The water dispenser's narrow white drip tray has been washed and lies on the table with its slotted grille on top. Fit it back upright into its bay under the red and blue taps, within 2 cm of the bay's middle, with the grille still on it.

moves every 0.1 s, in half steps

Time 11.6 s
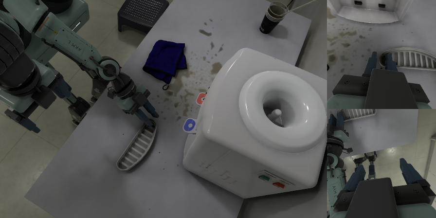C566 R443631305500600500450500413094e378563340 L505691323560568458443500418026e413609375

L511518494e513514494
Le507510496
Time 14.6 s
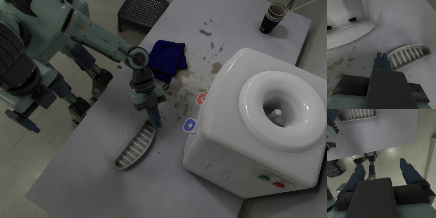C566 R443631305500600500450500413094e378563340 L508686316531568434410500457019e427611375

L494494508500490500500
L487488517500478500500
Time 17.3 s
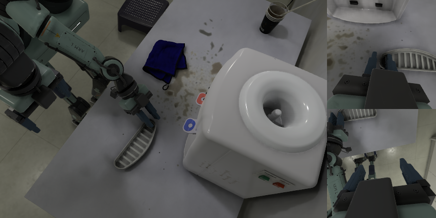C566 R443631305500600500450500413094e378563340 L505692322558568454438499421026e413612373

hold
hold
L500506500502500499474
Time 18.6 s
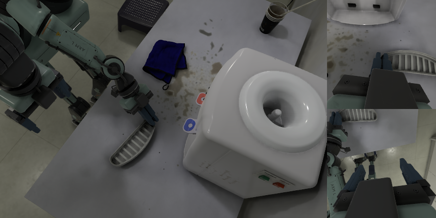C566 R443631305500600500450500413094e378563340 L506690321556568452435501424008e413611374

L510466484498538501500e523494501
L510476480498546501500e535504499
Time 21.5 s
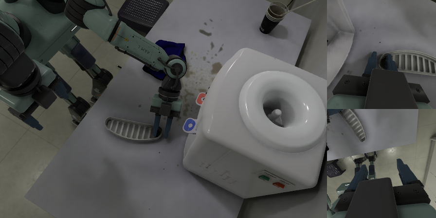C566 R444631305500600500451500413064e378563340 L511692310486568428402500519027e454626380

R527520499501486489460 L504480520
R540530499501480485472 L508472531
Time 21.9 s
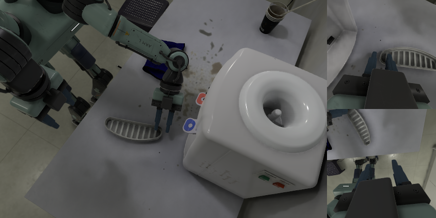C566 R450636305508600502460505408054e380564339 L512688315486568428402500519027e454623381

R573556499504460469500 L540438577500490500500e504450513
R578558499504458467500 L552432588500488500500e511450520
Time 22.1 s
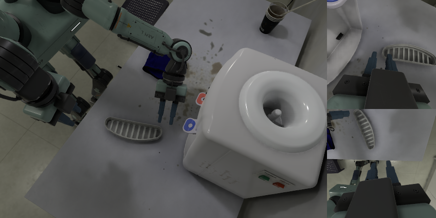C566 R455640305516599504471509405026e381565337 L515683321489568428401501516027e454618381

R580560501503458465500 L566428598500484500500e519452525
R578560501503456465500 L576424603501482502500e528452533
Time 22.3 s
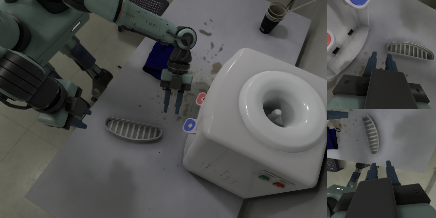C566 R461645305524597508483512402026e384567335 L520678328491568427401501512027e455615383

R578558501503456465500 L583424610501480502500
R578558501504456467500 L583424610501480502500
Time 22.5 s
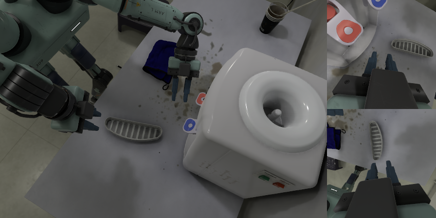C566 R467649305531594512496514401026e386569332 L526672336495568427400500507027e457611386

R578558501504458467500 L583424611500480500500
R578558501504458467500 L582424608500480500500
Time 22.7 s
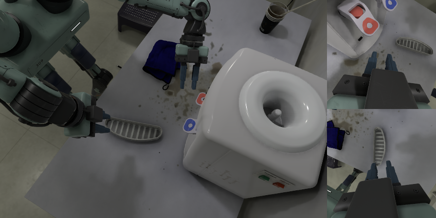C566 R473654305537591517508515401026e389572329 L532666345499568427400500502027e460607389

R577558502506458466500 L575432599500480500500e536470545
R577558502506456466500 L564440584500482500500e532478538
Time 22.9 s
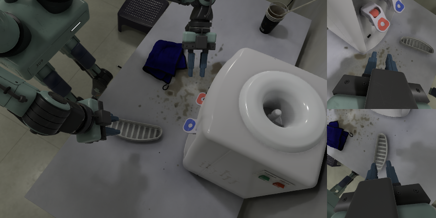C566 R478657305541589521517515403026e392576325 L537662351502568427400500498027e463604393

R577558502505456465500 L549456566
R575556503503456465500 L534468546500492500500
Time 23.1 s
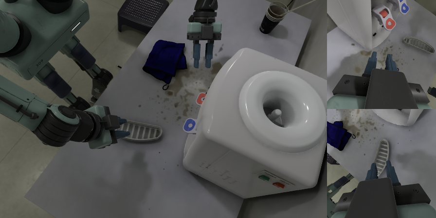C566 R483662305546584528530515406026e395582320 L541658357505568427400500493027e465603396

R575556503503458465500 L521482527
R573556503504458467500 L510490511
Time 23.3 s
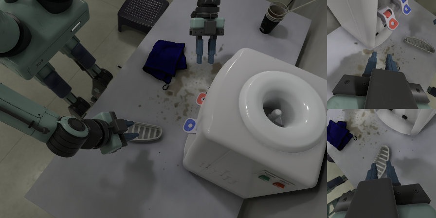C566 R491667306550579536544512411026e398588315 L544656360506568427400500492027e466603397

R573556503504458467500 L504496505
R570556502504458467500
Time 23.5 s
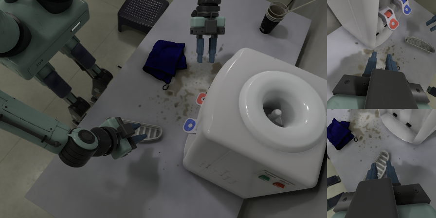C566 R496671306552574542555509417026e402596311 L544655360506568427400500492027e467603398

R565550504504462469500
R556546503504466473500
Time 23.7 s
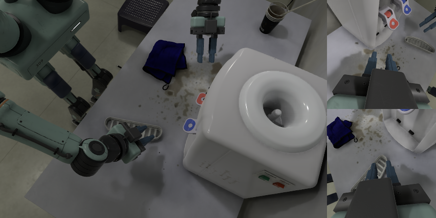C566 R501675306553569549564505423026e406605309 L544655360506568427400500492027e467602398

R543534503504474480500
R530526503501482485500
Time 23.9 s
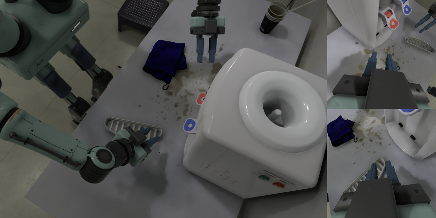C566 R504678306553566553569502428026e409613307 L544655360506568427400500492027e467602398

hold
hold
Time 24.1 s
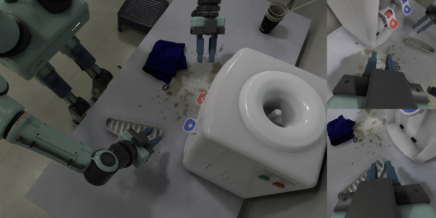C566 R506679307554564555571500430026e411617307 L544655360506568427400500492027e467602398

hold
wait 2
R503508501
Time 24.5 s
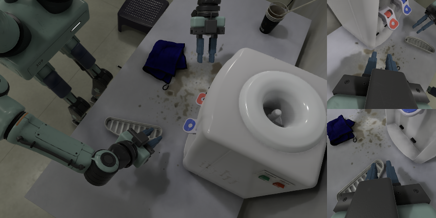C566 R506679307554564555572500430026e411617307 L544655360506568427400500492027e467602398

R503518503
R509534508
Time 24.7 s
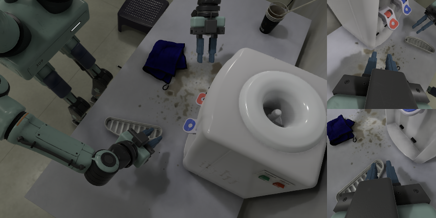C566 R506680307554564555571500430026e412618307 L544655360506568427400500492027e467602398

R511546513
R517554520
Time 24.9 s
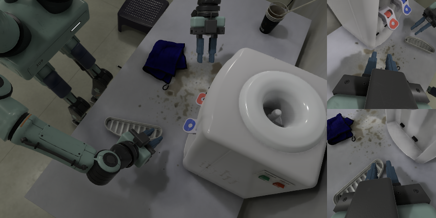C566 R507683307554564555571500430026e413620307 L544655360506568427400500492027e467602398

R520556523
R520550523
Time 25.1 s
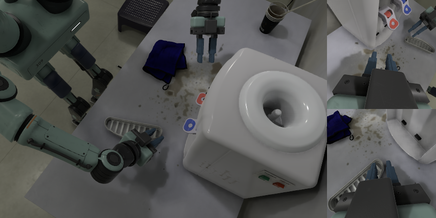C566 R508687309554564555571500430026e414622308 L544655360506568427400500492027e467602398

R520540521
R516528518
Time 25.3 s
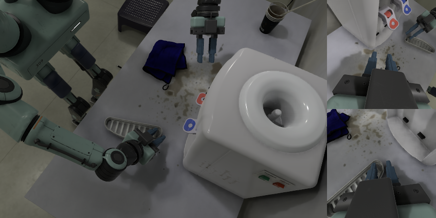C566 R509690310554564555571500430026e415625308 L544655360506568427400500492027e467602398

R513518513
hold
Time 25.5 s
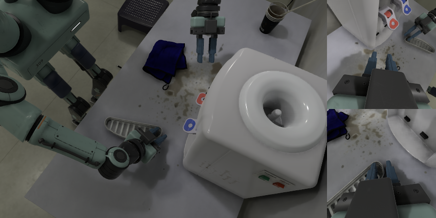C566 R511692312554564555572500430026e416626309 L544655360506568427400500492027e467602398

R503504503
hold
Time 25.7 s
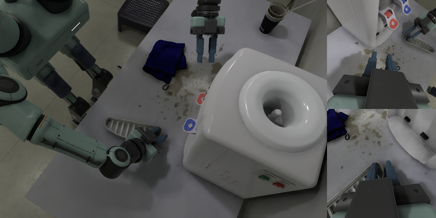C566 R511692312554564555571500430026e417626309 L544655360506568427400500492027e467602398

hold
R500504500501500502474
hold
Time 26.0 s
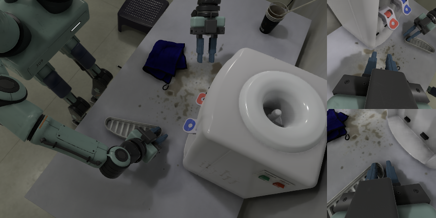C566 R512692312554564555571500430026e417626309 L544655360506568427400500492027e467602398

hold
hold
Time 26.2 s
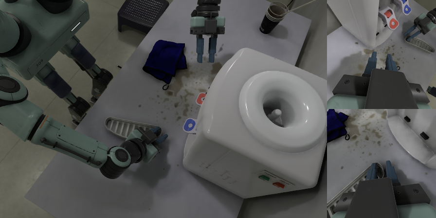C566 R512692312554564555571500430026e417626309 L544655360506568427400500492027e467602398

hold
hold
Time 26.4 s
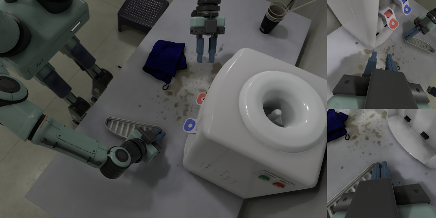C566 R511692312554564555571500430006e417626309 L544655360506568427400500492027e467602398

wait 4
R500500500
R500494500498502501500
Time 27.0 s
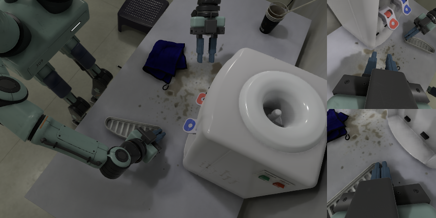C566 R511692312554564555571500430006e417626309 L544655360506568427400500492027e467602398

R502486499498508501500
R503476497500514500500
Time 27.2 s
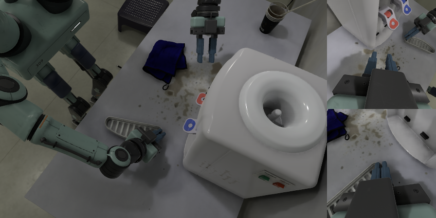C566 R511692312554564555571500430006e417625309 L544655360506568427400500492027e467602398

R505468496500524500500
R506468494500534500500
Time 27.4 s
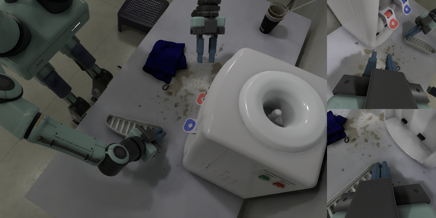C566 R512690312557564551567500426006e415622308 L544655360506568427400500492027e467602398

R506472492500542500500
R508480491500548500500
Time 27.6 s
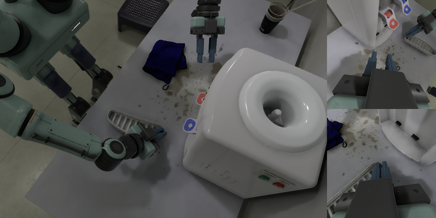C566 R513688312562564545559500420006e413618308 L544655360506568427400500492027e467602398

R507490489500552500500
R506496487500554500500
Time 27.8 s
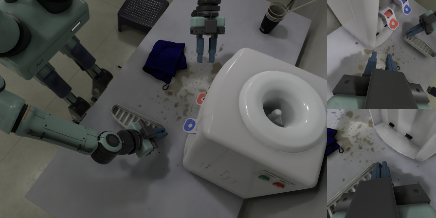C566 R513686311567564537548500412006e410614308 L544655360506568427400500492027e467602398

R506500487500554500500
R504502488500554500500
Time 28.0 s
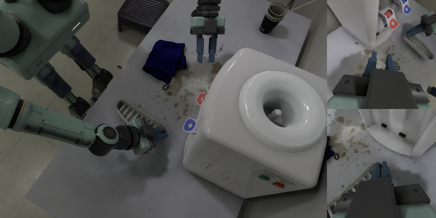C566 R514686310572564527535500406006e409611308 L544655360506568427400500492027e467602398

R504502488500554500500
R504504488501554502500
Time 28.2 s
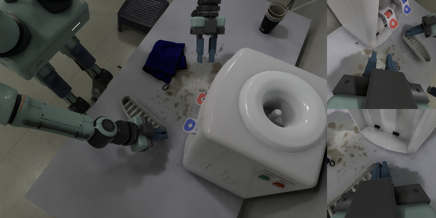C566 R514687309574564519525500403006e408608309 L544655360506568427400500492027e467602398

R504504486500556500500
R504504486500556500500
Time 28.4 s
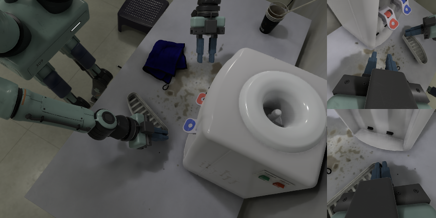C566 R515687308576564506507500400006e409606310 L544655360506568427400500492027e467602398

R502502487500556500500
R500502487500554500500
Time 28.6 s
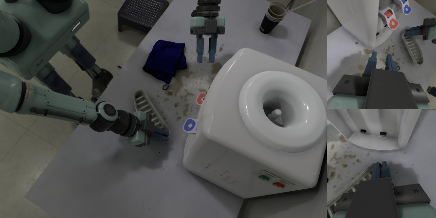C566 R515687307577564494493500400006e411604312 L544655360506568427400500492027e467602398

R500502487500554500500
R500504487500554500500e536488532
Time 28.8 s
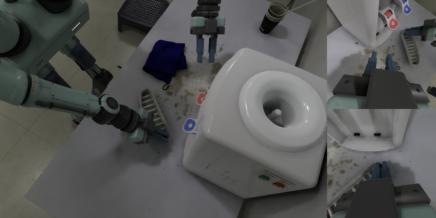C566 R515687306575564483479500402006e413602315 L544655360506568427400500492027e467602398

R500504487500554500500e538494532
R498504488501554502500
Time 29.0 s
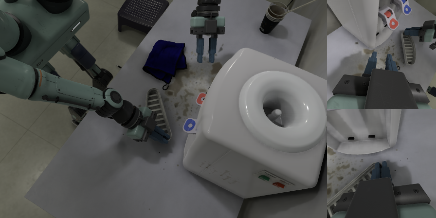C566 R515688305572564473465500406006e416601317 L544655360506568427400500492027e467602398

R496504489501554502500
R496504489501556502500
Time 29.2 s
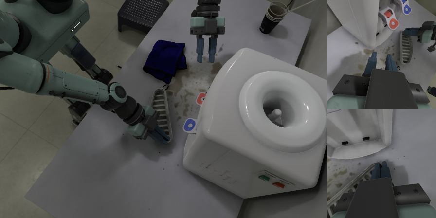C566 R515688304567564463452500412006e419601320 L544655360506568427400500492027e467602398

R497504491500556500500
R497504491500556500500
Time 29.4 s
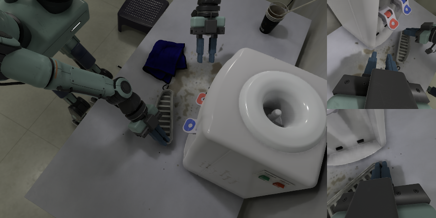C566 R515688303561564454440500420006e423602322 L544655360506568427400500492027e467602398

R495502491500554500500
R496504493500552500500
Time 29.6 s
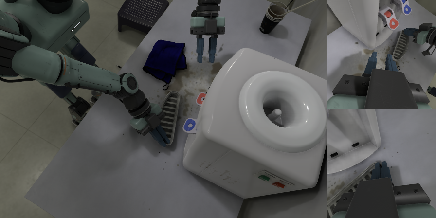C566 R515689302554564445429500430006e426603325 L544655360506568427400500492027e467602398

R494502494500548500500e535528524
R494504496500542500500
